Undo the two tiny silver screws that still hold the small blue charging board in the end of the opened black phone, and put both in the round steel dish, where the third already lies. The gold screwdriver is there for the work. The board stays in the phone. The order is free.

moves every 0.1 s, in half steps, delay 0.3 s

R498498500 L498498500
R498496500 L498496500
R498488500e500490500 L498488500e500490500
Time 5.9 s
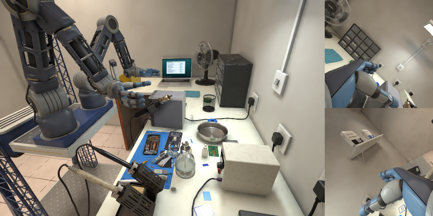C527 R481543362598490484485509402081t513490603i518589604m503590605r489590602e400478388 L476565502538492408408492462081t513510603i518411604m503411605r489410602e414493519

R498478498e502480498 L498478500e500480502
R498468498e504470497 L498470500e502470502
R498462500e502462500 L498462498e502464500
R498452500e496456503 L498452498e497456496
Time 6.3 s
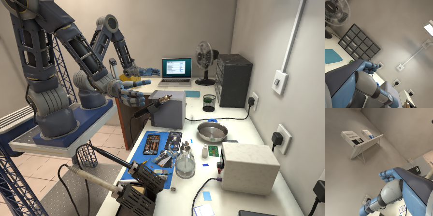C527 R481541362598490484485509402081t513490603i518589604m503590605r489590602e400476388 L476562502538492408408492462081t513510603i518411604m503411605r489410602e414491519

R496444501e489452508 L498444500e495450491
R496450501e493456505 L498450500e497454496
R498458500e500460500 L498456500e500460500
R498460498e502460498 L498458500e500460500
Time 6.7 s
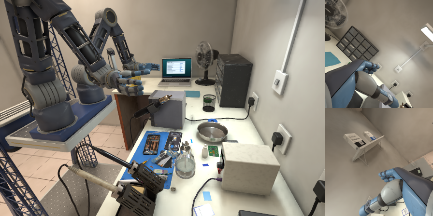C527 R481533362598490484485509402081t513490603i518589604m503590605r489590602e400469389 L476554502538492408408492462081t513510603i518411604m503411605r489410602e414484518

R498456498e500458500 L496456501e500458500
R498454500e500458500 L496456501e500458500
R498454500e498458500 L498456500e500458500
R496458501e502460500 L498458498e500460500
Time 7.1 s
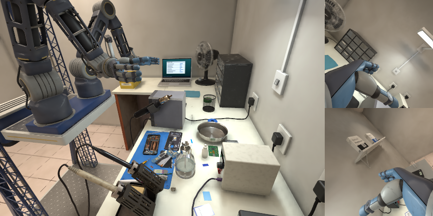C527 R481522362598491484485509402081t513490603i518589604m503590605r489590602e399458389 L476543502538492408408492462081t513510603i518411604m503411605r489410602e413472517

R496460501e504460499 L498460498e502462502
R498458500e502460500 L498458500e500460502
R498456500e498458500 L498454500e500458500
R496458499e502460498 L496458501e500460500
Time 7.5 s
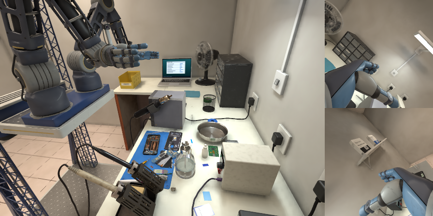C527 R481513362598491484485509402081t513490603i518589604m503590605r489590602e399449389 L476534502538492408408492462081t513510603i518411604m503411605r489410602e413463517

R496458499e502460498 L496460501e502460502
R498458500e502460500 L498458500e500460502
R498454500e498458502 L498454498e500458498
R498458500e500460500 L498456498e500458500
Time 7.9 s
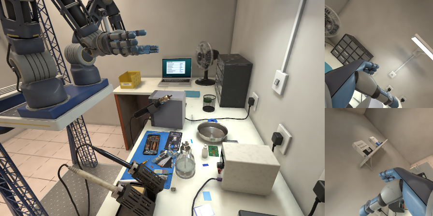C527 R481505362598491484485509402081t513490603i518589604m503590605r489590602e399442389 L476526502538492408408492462081t513510603i518411604m503411605r489410602e413456517

R496458501e502460500 L496458501e500460502
R496458501e502460498 L496458501e500460502
R496456499e500458500 L496458501e500460500
R498460498e502460500 L498460500e502460502
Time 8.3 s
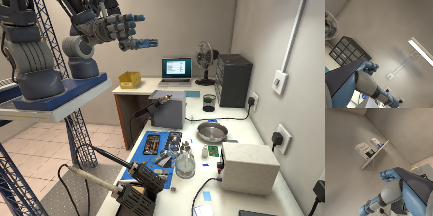C527 R481495362598491484485509402081t513490603i518589604m503590605r489590602e399431389 L476516502538492408408492462081t513510603i518411604m503411605r489410602e413445517

R498464500e509464495 L498464500e505464505
R496474501e513468490 L498472500e505472509
R496484501e509482495 L498484498e503484506
hold
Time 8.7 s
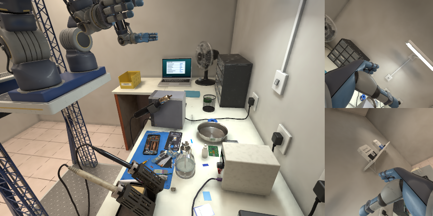C527 R481487362598491484485509402081t513490603i518589604m503590605r489590602e399424389 L476509502538492408408492462081t513510603i518411604m503411605r489410602e413438518

L496496501
hold
hold
hold
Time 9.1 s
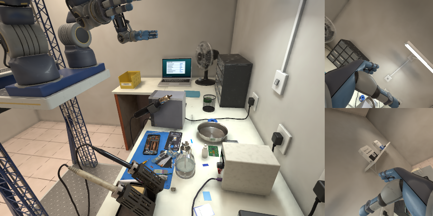C527 R481485362598491484485509402081t513490603i518589604m503590605r489590602e401420388 L476506502538492408408492462081t513510603i518411604m503411605r489410602e414435519

hold
Li499500500m500508500r500503501
Li497500500m500529494r500520500
Li496500500m501547476r501549484
Li496500500m502543464r502552463
Lm502525466r502535457
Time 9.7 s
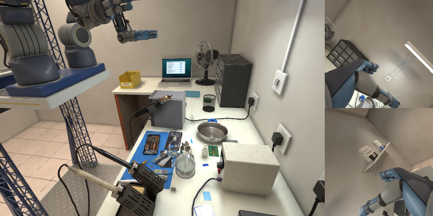C527 R481485362598491484485509402081t513490603i518589604m503590605r489590602e400420388 L476506502538492408408492462081t513510603i517411604m503415605r489411603e414434519

hold
hold
Lm500500495r500500495
Lr500499496
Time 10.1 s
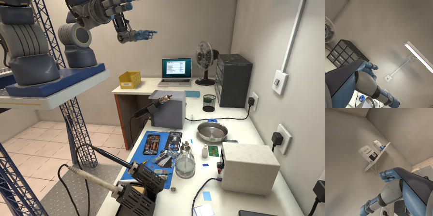C527 R481485362598491484485509402081t513490603i518589604m503590605r489590602e400420388 L476506502538492408408492462060t513511603i513412604m505463567r491467562e414434519

Rr500497501
Ri501500500m501500500r500480499
Ri502500500r501451484
Rm502500500r502449462
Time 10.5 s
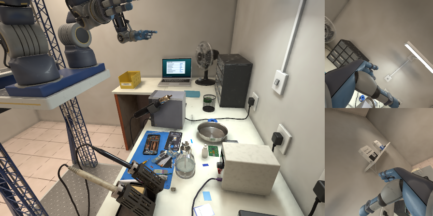C527 R481485362598491484485509402081t513490603i518589604m503590605r489590602e400420388 L476506502538492408408492462060t513511603i513412604m505463562r491466556e414434519

Rr502466457
hold
hold
Rr500500495
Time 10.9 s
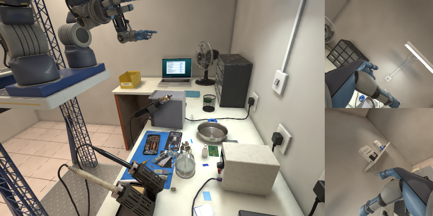C527 R481485362598491484485509402081t513490603i520589604m505590605r491535570e400420388 L476506502538492408408492462060t513511603i513412604m505463562r491466556e414434519

R500500498500498500500t500508501i500490501m500492500r500500497 L499502494500502502500t500493501i500506500
R506504497498492498500t500512501i500485501m500488500 L501510480501512510500t500489498i500512494
R512512496497484496500t500513501m500488500 L502522461503524522500t500488495i500513492
R518520495495474497500t500512500i500489500m500488500 L506532441507536533500t500488489i500512487
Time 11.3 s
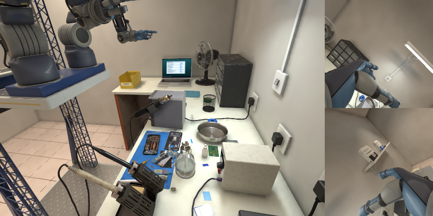C527 R481485362598491485486509401081t513491604i520587605m505588605r491534557e400420388 L476506502538492408408492463058t513509604i513413605m505463562r491466556e414434519

R522526497492466497500t500512500i500488500m500488500 L508538426510542541500t500489488i500510491
R520530495490464497500t500513500i500488500m500488500 L508538418516544542500t501489491i501510495
R518530495490466499500t500512500i500489500m500488500 L508534416522544541500t501489495i501510498
R518530495490466499500t500511500i500495500m500489500 L508532414526544539500t501490499i501505500
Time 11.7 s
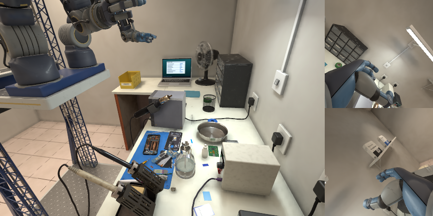C527 R485488362599488499500506400056t513505605i520572605m505574605r491534556e404422384 L477512492519501402405475481036t513495597i513430595m505463562r491466556e417434516

R518532495488466502500t500503500i500495500m500495500 L507530410529544536500t500496500i501505500
R516534496486466504500t500503500m500496500 L507528408535544533500t500499500i501504500
R512534496485466506500t500502499i500497499m500498499r500500499 L507528406540542529500i500503500
R510536497485468508500t500501500i500499500m500498500 L504528402544542522500t500499500i500502500
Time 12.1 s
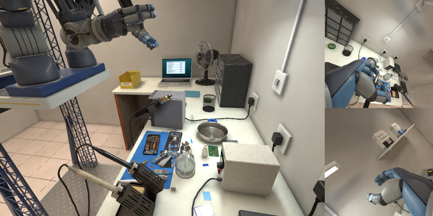C527 R490495361596489526526498403029t513518605i520560606m505560605r491534556e410428373 L478521474483517403415448505018t514482591i514440592m505463562r491466556e425431505

R510536497483470509500t500504499i500498499m500498499 L502530399547542515500t501496500
R508536497483470510500t500500501i500501500m500500501 L501532397550542507500t500498499i500502499
R505538495484470512500t500501500 L499536393548542499500t500500499i500501500
R503540493482472513500m500501500 L492542392547542491500t500499499i500502499
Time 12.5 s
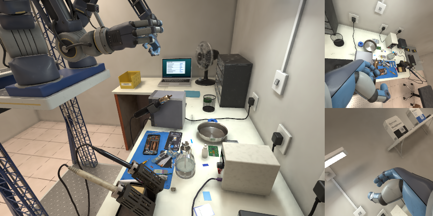C527 R493505361586499551551489415024t513520604i520557605m505557605r491534555e413435362 L478529451445541427432428511015t514481591i514443592m505463562r491466556e434430484

R501540494480472513500 L490550390546540485500t500495499i501505498m500500498r500500498
R499540494480472515500 L488558391543540476500t500492498i501507497m500500497
R499540494480474515500 L484570389538542468500t500499501i500498501m500500501r500500501
R499542492480476517500 L480582390529544461500m500500502r500500501
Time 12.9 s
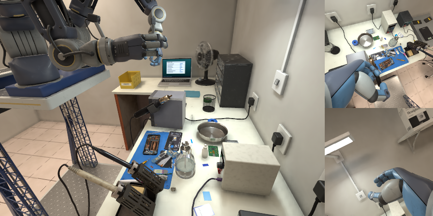C527 R494514361572515568569484430024t513521604i520558605m505558605r491534555e415439357 L477540428431564466431428506012t514479590i515445591m505463562r491466555e439431462

R497542492480476517500 L476594390522544458500m500500502
R495542493480476517500 L473604397514542458500m500500501
R493542493481476519500 L474610403504540457500
R493542491479478519500 L473616413496540460500
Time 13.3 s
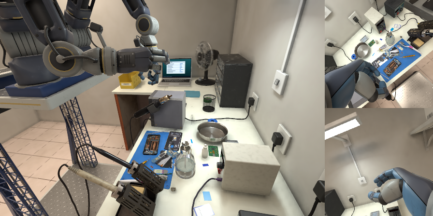C527 R493525359555534576583484447024t513521604i520558605m505558605r491534555e417442354 L475558406446584503417446516011t514477590i515444591m505463562r491466555e438439434

R492542489479480519500 L474622419491540463500
R490542489479480519500 L477626423485538466500
R488538490479480519500 L478622430481536468500
R488534490482482519500 L482610442482532474500
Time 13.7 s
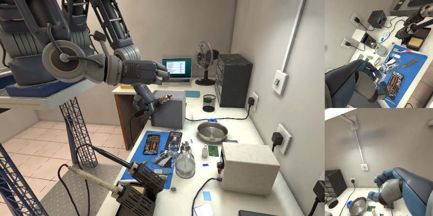C527 R492535357536552577593490464024t513521604i520558605m505558605r491534555e420445353 L471584385476596514414472542012t514478591i515443592m505464563r491466555e432457407

R491528491486486516500 L486592456483526482500
R493520495488488512500 L489568469484518488500
R493512495491492507500 L493546481489512492500
R496504499 L497522490
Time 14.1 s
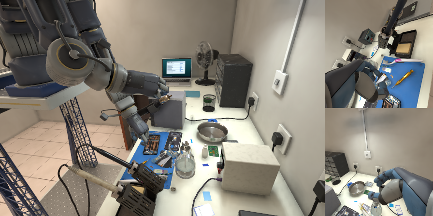C527 R489543354518566573597499477024t513521604i520558605m505558605r491534555e423447354 L467608371497600505424494564012t514478591i515443592m505464563r491466555e430481393

L498506500498502498500
hold
L500498502500500500500
R498498502
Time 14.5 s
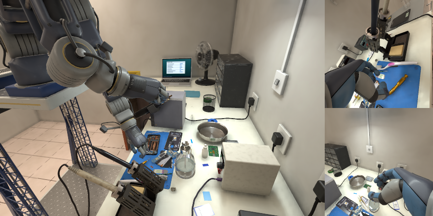C527 R488545353513569571598501481024t513521604i520558605m505558605r491534555e424448355 L467614368501600500428500569012t514478591i515443592m505464563r491466555e430489391

hold
L498498502
hold
R496496503 L498496502
R497496505 L499496504
hold
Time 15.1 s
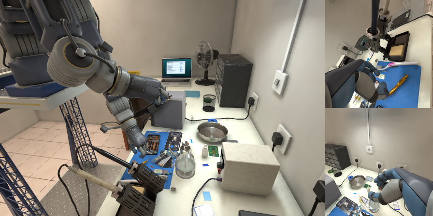C527 R488546353513569571598501481024t513521604i520558605m505558605r491534555e424448355 L467614368500600500428500569012t514478591i515443592m505464563r491466555e430489392

hold
hold
L497520508
L498542516
L500554512
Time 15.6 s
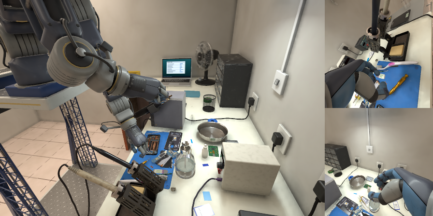C527 R488545354513569571598501481024t513521604i520558605m505558605r491534555e424447355 L467614368500600500428500569012t514478591i515443592m505464563r491466555e431488392

L499554504
L498546502
L498536502
L498526500
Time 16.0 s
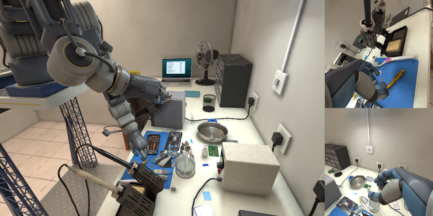C527 R488545354513569571598501481024t513521604i520558605m505558605r491534555e424447355 L467623370500600500428500569012t514478591i515443592m505464563r491466555e432499391

L498516500
L498510500
L498506502
hold
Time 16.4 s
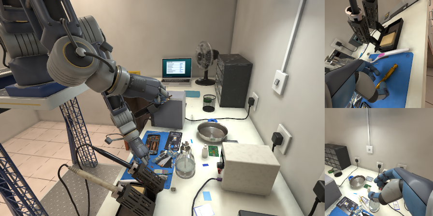C527 R488545354513569571598501481024t513521604i520558605m505558605r491534555e424447355 L467631370500600500428500569012t514478591i515443592m505464563r491466555e433505391

hold
hold
L498500500
L498502500
